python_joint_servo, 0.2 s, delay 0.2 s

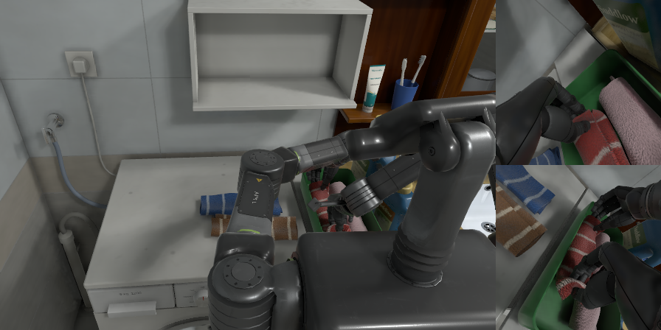R joints 117 16 -129 121 56 -67 114, 424 -59 63, 1 -10 -99, 100 2 1, 8, tips 9 34 124, 21 55 125, 4 59 126, -13 54 122, -27 52 109. L joints 88 -6 -95 53 54 -75 65, 615 -62 63, -4 15 -99, -100 -3 4, 1, tips 17 -33 125, 23 -50 126, 4 -47 125, -13 -47 122, -27 -49 109. Torso joints 293. Base. Camera -301 249 786, 81 -7 -58, -6 -100 3
right.servo_j([2.041, 0.271, -2.247, 2.119, 0.971, -1.167, 1.987])
right.gripper.move(0.008)
right.move_thumb(0.009, 0.034, 0.124)
right.move_index(0.021, 0.055, 0.125)
right.move_middle(0.004, 0.059, 0.126)
right.move_ring(-0.013, 0.054, 0.122)
right.move_little(-0.027, 0.052, 0.109)
left.servo_j([1.541, -0.105, -1.666, 0.922, 0.950, -1.301, 1.126])
left.gripper.move(0.001)
left.move_thumb(0.017, -0.033, 0.125)
left.move_index(0.023, -0.050, 0.126)
left.move_middle(0.004, -0.047, 0.125)
left.move_ring(-0.013, -0.047, 0.122)
left.move_little(-0.027, -0.049, 0.109)
torso.move(0.293)
base.move(0.000, 0.000, 0.000)

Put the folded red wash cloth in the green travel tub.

right.servo_j([1.950, 0.246, -2.254, 2.101, 0.879, -1.223, 2.034])
right.gripper.move(0.000)
right.move_thumb(0.017, 0.052, 0.118)
right.move_index(0.021, 0.047, 0.121)
right.move_middle(0.005, 0.053, 0.123)
right.move_ring(-0.012, 0.051, 0.121)
left.servo_j([1.483, -0.115, -1.655, 0.887, 0.905, -1.275, 1.120])
left.gripper.move(0.000)
left.move_thumb(0.017, -0.053, 0.118)
left.move_index(0.020, -0.038, 0.121)
left.move_middle(0.004, -0.044, 0.123)
left.move_ring(-0.013, -0.048, 0.122)
left.move_little(-0.027, -0.050, 0.109)
